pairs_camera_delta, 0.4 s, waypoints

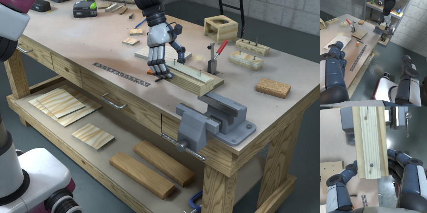R 40 -115 1100, 32 91 25, -70 40 -59, 58, tips 0 -40 145, 23 35 147, 0 36 147, -23 36 146. L -400 -424 1269, 84 53 -13, -38 40 -83, 126, tips 0 76 145, 23 -74 147, 0 -74 147, -23 -74 147. Camera 688, -1 -83 -56

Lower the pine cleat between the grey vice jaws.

R: position x=+19 y=+40 z=-57 rotation rx=-1.0 ry=+0.3 rz=-0.4 grip=-15 thumb thumb_x=+0 thumb_y=+27 thumb_z=-7 index index_x=+0 index_y=-16 index_z=-3 middle middle_x=+0 middle_y=-16 middle_z=-3 ring ring_x=+0 ring_y=-15 ring_z=-3 | L: position x=+0 y=+0 z=+0 rotation rx=+0.0 ry=-0.1 rz=+0.0
